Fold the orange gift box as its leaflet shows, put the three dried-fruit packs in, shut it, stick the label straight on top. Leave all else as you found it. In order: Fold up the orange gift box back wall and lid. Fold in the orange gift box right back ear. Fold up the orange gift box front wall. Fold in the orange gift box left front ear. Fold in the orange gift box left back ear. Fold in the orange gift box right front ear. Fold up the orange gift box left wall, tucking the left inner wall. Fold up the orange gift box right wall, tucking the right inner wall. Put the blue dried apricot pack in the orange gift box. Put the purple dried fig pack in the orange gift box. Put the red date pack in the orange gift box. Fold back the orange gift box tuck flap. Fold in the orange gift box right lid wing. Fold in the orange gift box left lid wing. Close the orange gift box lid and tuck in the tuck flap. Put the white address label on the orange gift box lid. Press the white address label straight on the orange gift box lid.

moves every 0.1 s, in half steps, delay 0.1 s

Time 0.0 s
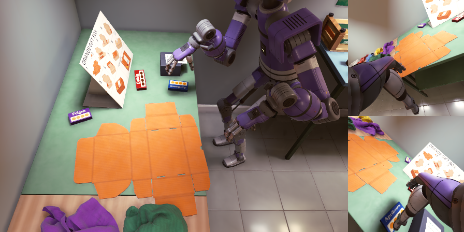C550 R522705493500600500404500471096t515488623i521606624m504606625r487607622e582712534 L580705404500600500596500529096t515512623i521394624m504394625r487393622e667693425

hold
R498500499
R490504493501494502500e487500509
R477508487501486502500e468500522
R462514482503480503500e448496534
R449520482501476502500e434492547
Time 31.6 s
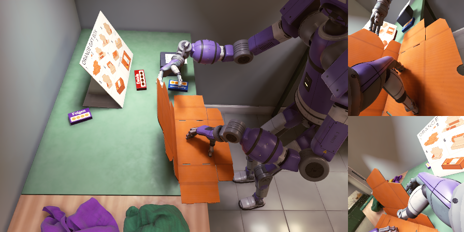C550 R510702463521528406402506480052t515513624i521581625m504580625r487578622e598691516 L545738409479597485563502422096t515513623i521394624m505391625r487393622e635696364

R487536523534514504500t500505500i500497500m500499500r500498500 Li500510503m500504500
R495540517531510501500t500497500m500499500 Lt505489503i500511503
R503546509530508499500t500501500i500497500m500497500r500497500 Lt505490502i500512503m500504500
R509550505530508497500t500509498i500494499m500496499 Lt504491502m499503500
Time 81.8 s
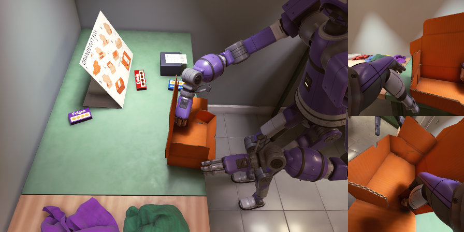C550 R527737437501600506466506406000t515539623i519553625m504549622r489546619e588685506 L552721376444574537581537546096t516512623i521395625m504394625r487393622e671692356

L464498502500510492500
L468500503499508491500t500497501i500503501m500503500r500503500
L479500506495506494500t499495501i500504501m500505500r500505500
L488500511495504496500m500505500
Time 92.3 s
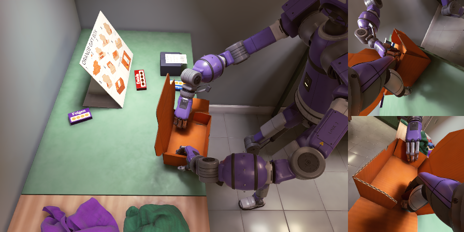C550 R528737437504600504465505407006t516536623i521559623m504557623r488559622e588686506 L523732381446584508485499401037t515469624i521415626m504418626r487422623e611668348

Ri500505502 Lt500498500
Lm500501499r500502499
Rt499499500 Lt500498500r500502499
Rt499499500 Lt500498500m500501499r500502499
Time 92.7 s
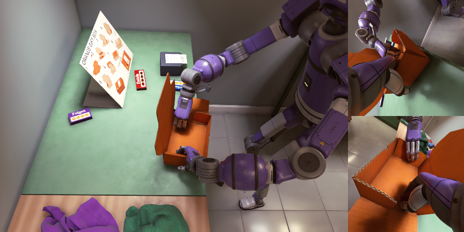C550 R528737437505600504465505407010t516534624i520559623m504558624r488563622e588686506 L523731380446584508485499401036t515467624i521415626m504417626r487421622e611668348

Lt500498500i500499500m500501500r500501499
Lt499498500m500501500
L497496497t499498500m499501500r500501500
L497496495t500498500i500499500m499501499r500501500
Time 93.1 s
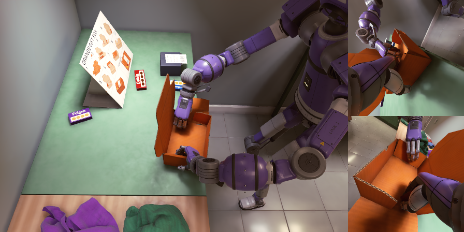C550 R528737437505600504465505407010t516533624i520559624m504558624r488563622e588686506 L522731380446584508485500401035t515465624i521413626m505416626r487420622e611668348

L497496495t500498500
L497496495t500497500m500501500r500501500
L497496497i500499500m500501500r500501500
Lt500498500m500501500r500501500
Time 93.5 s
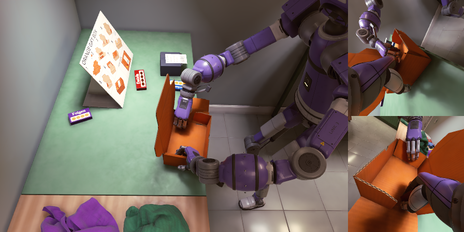C550 R528737437505600504465505407010t516533624i520559624m504558624r488563622e588686506 L522731380446584508485500401034t515462624i521411626m504414626r487418622e611668348

Lt500497500m500501500r500501499
Li500499500r500501499
Lt500497500m500500499r500501500
L497496497t500497499i500501500m500501499r501500500
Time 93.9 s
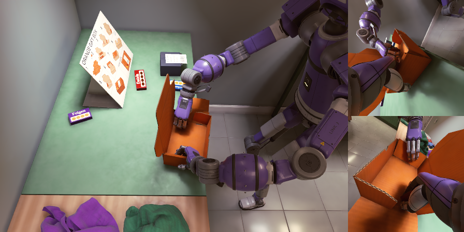C550 R528737437505600504465505407010t515533624i520559624m504558624r488563622e588686506 L522731380446584508485500401033t515459624i521409626m504413626r487417622e611668348

L497496495t501486494i500509500m500506499r500501500
L495496494t503473486i499518499m500511498r500504499
Lt505466479i499526498m500514498r500506499
L497494497t504476484r500503500
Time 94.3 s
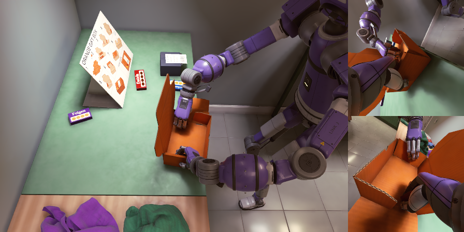C550 R528737437505600504465505407010t515533624i520559624m504558624r488563622e588686506 L522731379446584508485499401011t516443618i521418625m504418625r487419621e611667348

Lt504479488i500518497m500512498r500507500
Rt500501500m500502502r500493500 Lt504479489r500508499
Rt500499500m500504502r500499500 Lt504478489m500511498
Rr500501500 L499500504t504479489i499514497m500509498
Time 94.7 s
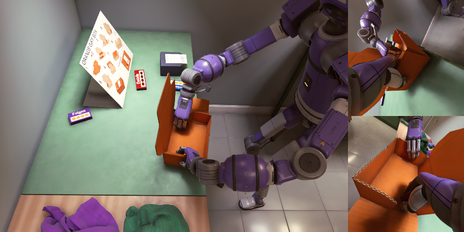C550 R528737437505600504465505407011t515533624i520558623m504558624r487560622e588686506 L522730379446584508485500401004t516441619i522422626m504421625r487421621e611667347

L500506508501500509500t503486492i499510498m500507498r501506499
L502514515504500516500t502490495i499507499m500506499r501505499
Rt500501500 L505516518505500518500t501493496i499504499m500505499
L506518521503500518500t501494497i500502499m500502499r500503500
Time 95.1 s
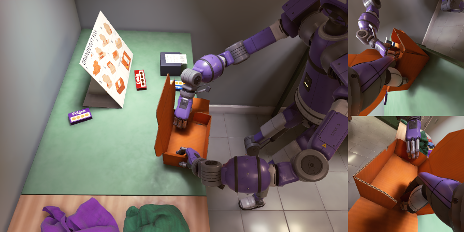C550 R528737437505600505465506407011t515532624i520558623m504558624r487563622e588686506 L522731379439579509485500401005t515443621i521423625m504423625r488422621e614670346

Rt500502500i501504502 L504524520t502495498i500499500m500501499
L501528517501502502500t502494498i500501500r500501500
Rt500501500 L500532515t503494498i500500501
Rt500502500i500505501m500501501r500493500 L498538514t503494498
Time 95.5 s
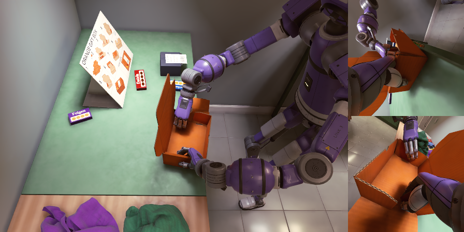C550 R528737437504600504465506407011t515533624i521558624m504559624r487563622e588686505 L523732380434575510485500401008t512446622i521423625m504423624r487423621e617671346

L498540514t505494498
Rt500501500 L498542514t505494498i500500499m500500501
Lt506494498
Rt501498500m500504501r500506500
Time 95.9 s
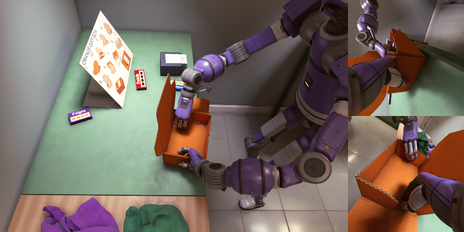C550 R529737437504600505465506407010t514534624i520560624m504559624r487557622e588686505 L523733380435575510486501401009t510447622i521423625m504423625r488424621e616672347

Lt506494498i500499500
hold
Rt501500501 L497540511t506494498
Rt501503499i501502501m500502501 L497542511
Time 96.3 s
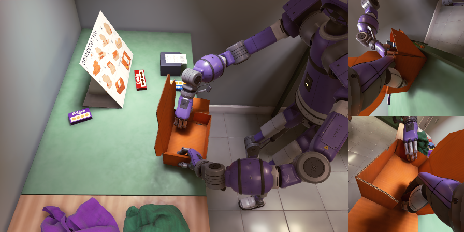C550 R529737437504600505465506407011t514533624i520559623m504559623r487563622e588686505 L523733380436576511485502401010t509448622i521422625m504423625r488424621e616672347

Rt501505499i501501501m500501501 L497544511
Rt501504499
Rt501504499i500502501m500499501r500494500
Rt501502500
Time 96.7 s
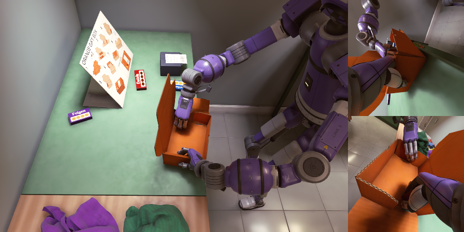C550 R529737437504600504465506407008t515536623i521559623m504559623r487563622e588686505 L523733380436576511486502401010t509448622i521422625m504423625r488424621e615672348

Rt501501500
Rt500499501i500504502
R501518504t500498501 L497540510t507487495i500504500m500502499e497510510
Ri501505502m500501502 L496528507496502501500t509475487i500512498m500506498r500501500
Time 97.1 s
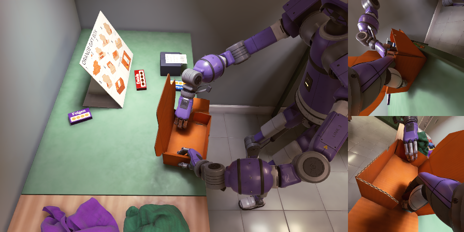C550 R529737437504600504465505407006t515537623i520558623m504558624r487557622e588686505 L523733380437577511485502401010t509448622i521422625m504423625r488424621e615672348

Rt500496501m500504502r500506500 L494518505t511467480i500517497m500509497r500502500
L493508502496502499500
Rt500496500 L495500503t511468480i500517496m500510498r500505499
L493496502499504498500r500506499
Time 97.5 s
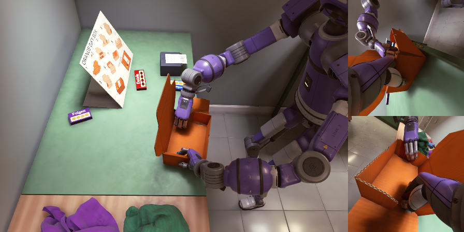C550 R529737437505600504465506407007t515536624i521558624m505558624r487562622e588686506 L523733380438578509485500401003t510444621i521426625m504425624r488424621e615670347

L494494500m500511497
Rt500498501 L494492498501500498500
L497492497501500496500t509469480i498518495
L497492495499500496500
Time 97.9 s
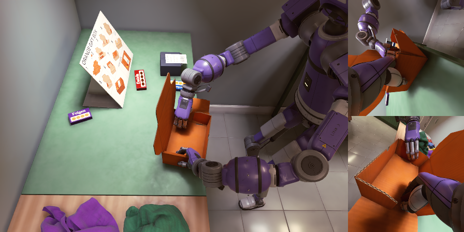C550 R528737437505600504465505407011t515532624i521559624m505558624r487563622e588686506 L522731380439579510484500401003t511444621i522426625m504425625r488424621e613670347

L496496493t508470481m500512497
hold
hold
hold
L498506493501500502500t508474484i499518495r500506499
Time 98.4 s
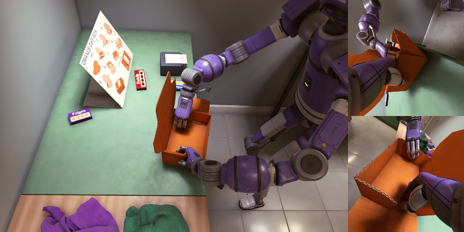C550 R528737437505600504465505407011t515532625i521559624m505558624r487563622e588686506 L522730380440580510483500401003t511443621i521425625m504424625r488423621e612669347

L498512493502500507500t507479488i500515497m500511497
L497516495501500509500t506482490i500513497m500509497r500505499
L497516497501500509500t505484492i499511498
L496514499502500507500t504486493i499510498m500508498r500504500
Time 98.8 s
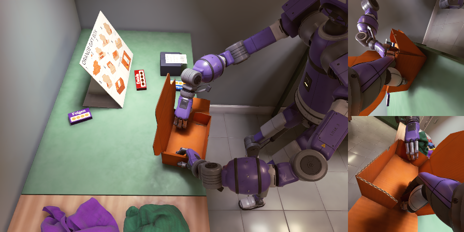C550 R528737437505600504465506407012t515532624i521559624m504559624r487563622e588686506 L521732379437577511482500402004t511444621i522425625m505424625r488424621e613670348

L498518499t504487493i499509498m500507498r500503500
L498522499t503487494
L498528499t503488495i499507499m500506499r500503499
L498532499
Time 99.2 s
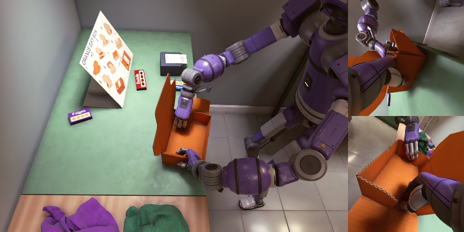C550 R528737437504600504465506407012t515533624i521560624m504559624r487563622e588686505 L521733380437576512483501402004t511445621i522426625m505425625r488424622e613671349

L498536499t506487494i499506499m499505499
L498536501
L498536501
Lm500504499
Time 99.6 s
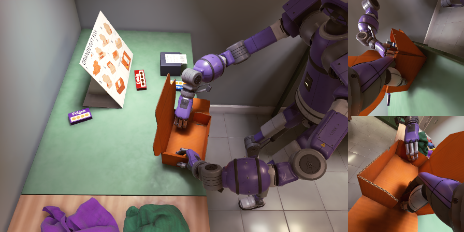C550 R529737437504600504465505407012t515533624i521560624m504559624r487563622e588686505 L521733380437577512483502401004t510445621i521426625m504425625r488424621e613671349

Li500505499
hold
L498538501r500502500
L498540501
hold
